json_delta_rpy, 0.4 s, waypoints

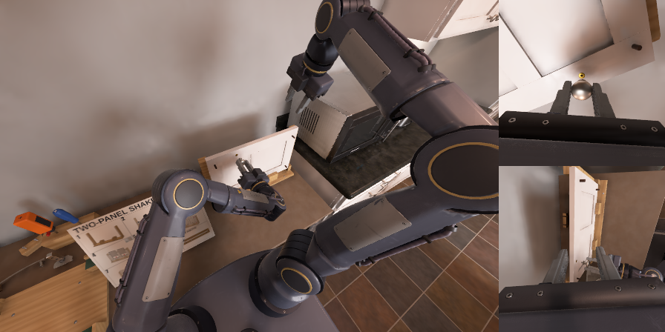R 398 -394 1338, 36 -5 -93, -93 -13 -35, 42. L 455 -234 1093, 100 -1 1, 0 87 50, 30. Base. Head -29 49. Camera 41 -40 1597, 58 -31 -75, -48 -88 0

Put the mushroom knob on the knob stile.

{"right": {"position": {"x": 0.1, "y": 0.0, "z": 0.0}}, "left": {"position": {"x": -0.2, "y": 1.6, "z": -1.0}, "grip": 0.00}, "base": {"forward": 0.1, "left": 0.0, "turn_left": 0.0}, "head": {"pan": 0.0, "tilt": -0.1}}
